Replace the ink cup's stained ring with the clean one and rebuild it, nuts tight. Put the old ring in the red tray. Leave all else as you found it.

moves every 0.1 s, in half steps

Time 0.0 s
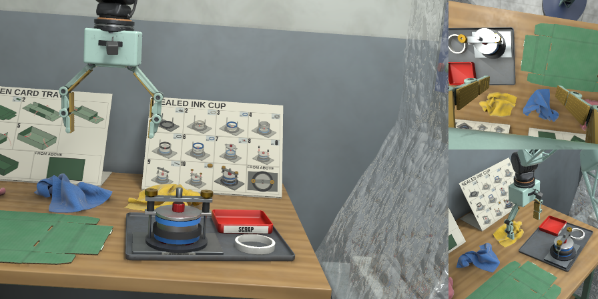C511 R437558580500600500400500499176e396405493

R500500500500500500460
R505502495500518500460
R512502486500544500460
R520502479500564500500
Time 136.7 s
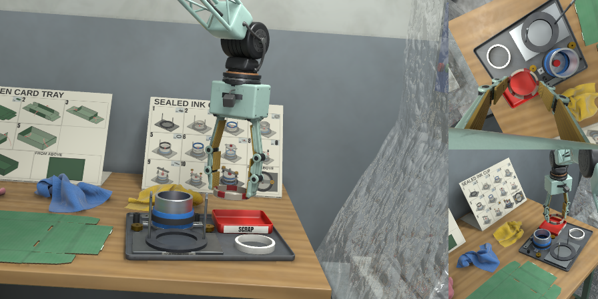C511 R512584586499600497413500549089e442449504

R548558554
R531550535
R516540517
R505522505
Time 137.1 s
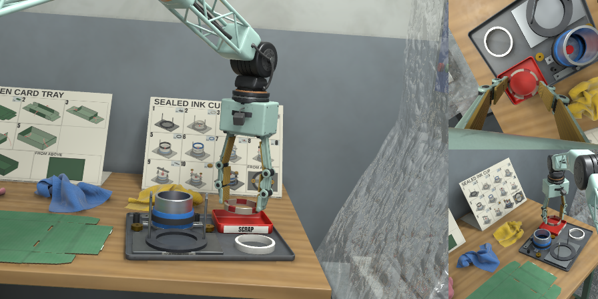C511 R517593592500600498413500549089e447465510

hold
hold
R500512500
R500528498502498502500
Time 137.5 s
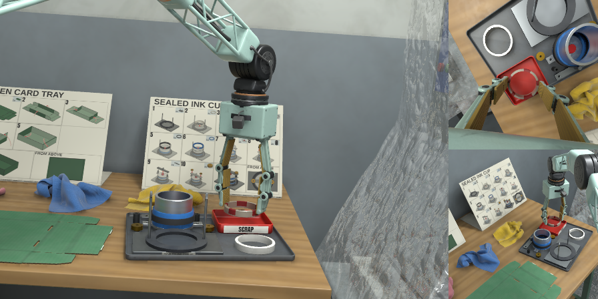C511 R517596592500600500413501549089e447464509

R500536498
R500532500
R500526502
R500518500
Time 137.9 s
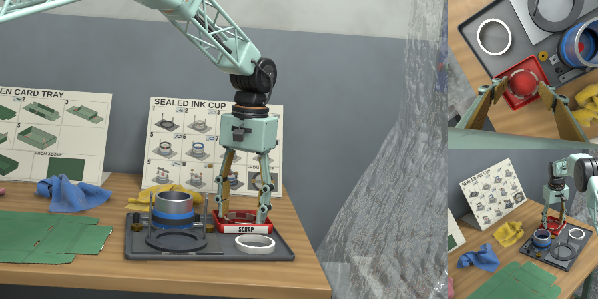C511 R517603592500600500412499548089e448468510

hold
R500502500
hold
hold
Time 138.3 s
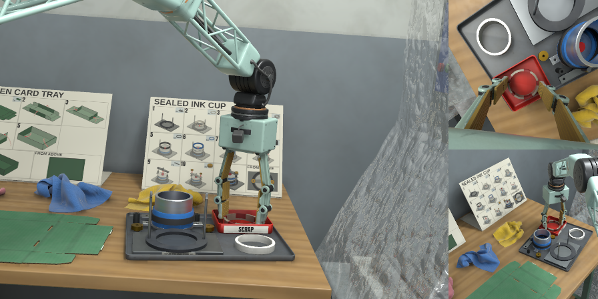C511 R517603592500600500412500548089e448469510

R500502500500500500510
R500502500500500500508
hold
hold
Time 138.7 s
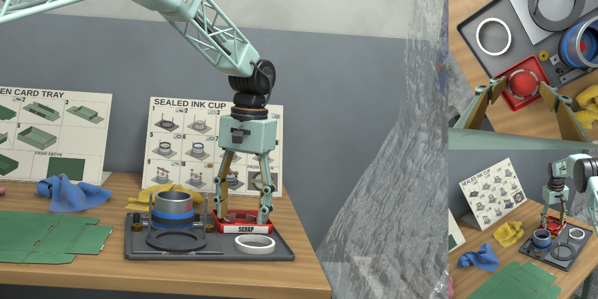C511 R517603592500600500412500548097e448469511

R500494500
R500482500
R502466490500502500505
R504452474
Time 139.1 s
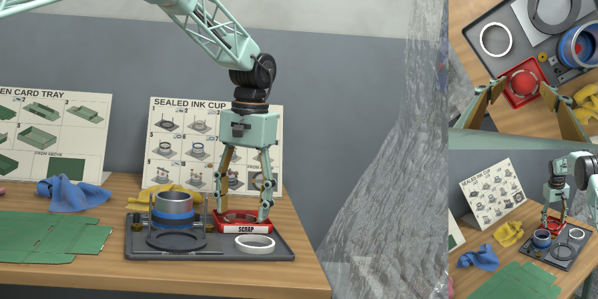C511 R517599591500600500413500549098e447466509

R510460451500502500500
R514484425
R516508411500502502500
R517512406
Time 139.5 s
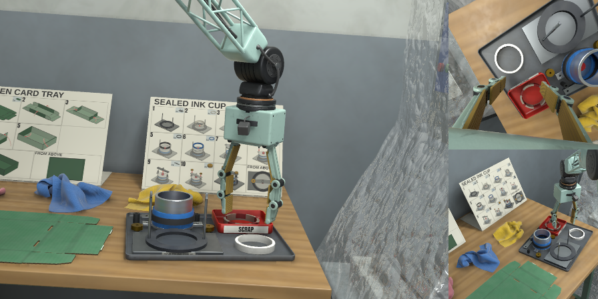C511 R520595576501600501413500550102e449453501

R516512411498502502500
R515510419498502502500
R512510437498502502500
R509506455
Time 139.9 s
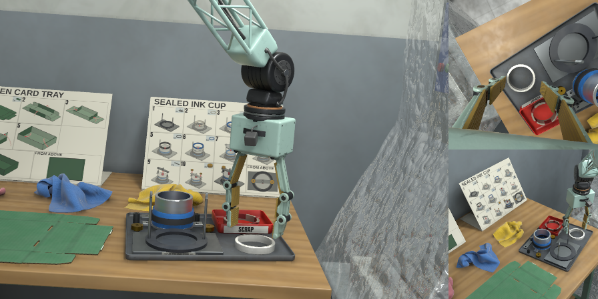C511 R524598558500600502414499551102e453446491

R504504476
hold
hold
hold
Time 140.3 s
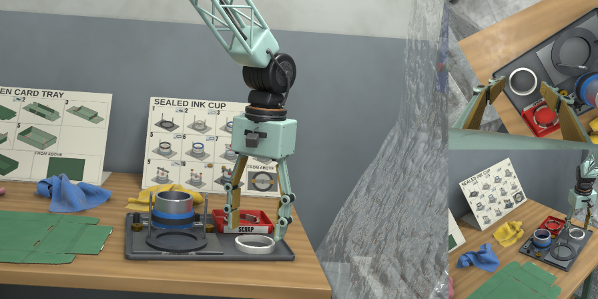C511 R524598556500600501414499551102e453445490

R500512500498500500500
R500524500
R502528500498502500500
R500520500
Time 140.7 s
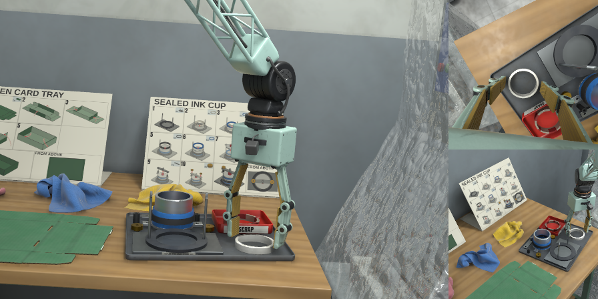C511 R524603556500600499414500552102e454448492

R500510500
hold
hold
R500500500500498500480
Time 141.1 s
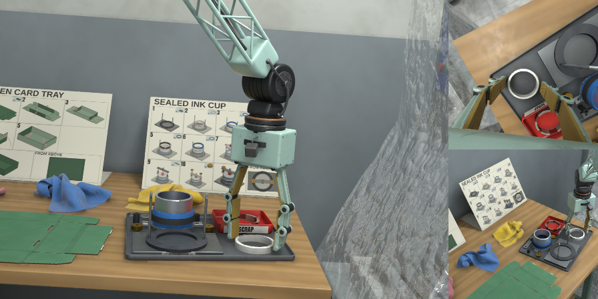C511 R524604556500600499414500552102e455449492

hold
hold
hold
hold
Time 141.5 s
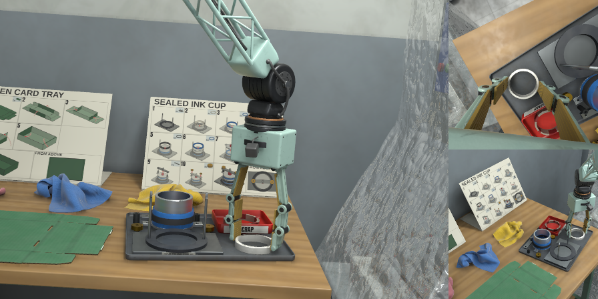C511 R524604556500600499414500551089e455449492

hold
R500500500500502498491
hold
hold
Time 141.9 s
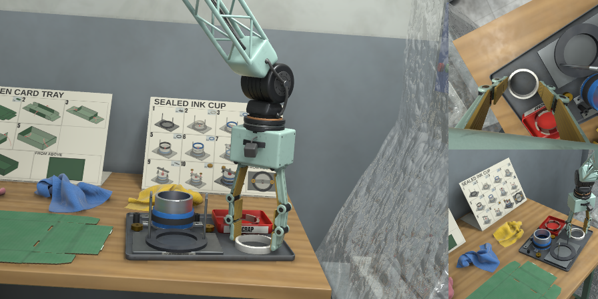C511 R524604556501600500414501552089e454448492

R500488500
R500470500
R500442500
R498420502
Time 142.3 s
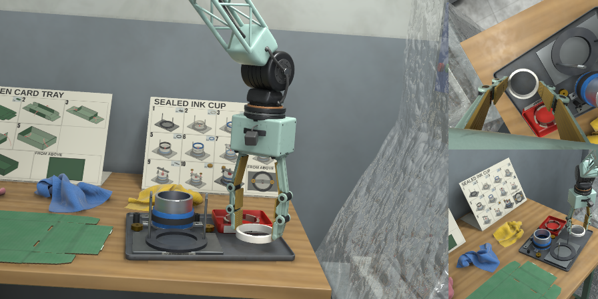C511 R524595556501600500414501552089e453444490

R490406498
R480402499498500502500
R462410496
R446418495
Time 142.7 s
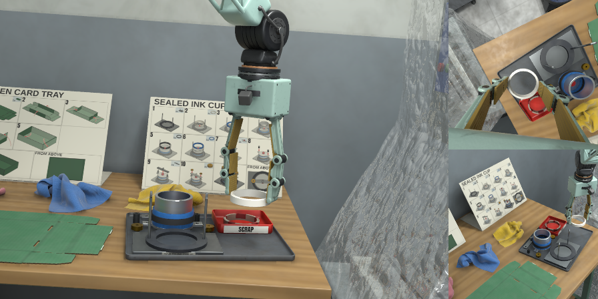C511 R518575555501600500414501552089e445431486

R430430493
R418442491
R411456488
R405466489
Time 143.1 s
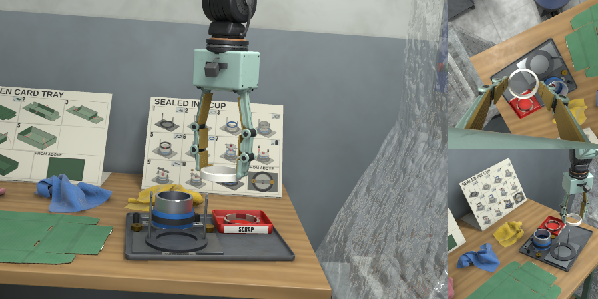C511 R500563553502600500414502552089e432416481

R405484489
R407506489
R429544491
R454578495
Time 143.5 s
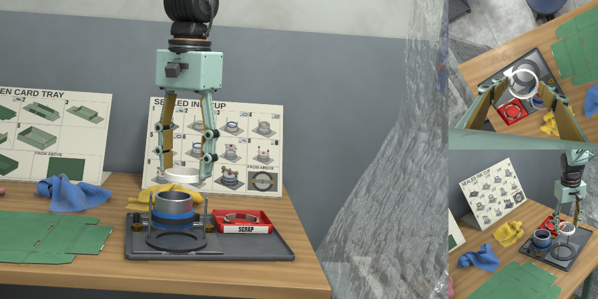C511 R482568551502600500414502552089e422408481

R480598497
R494600499
R500592498
R500582498
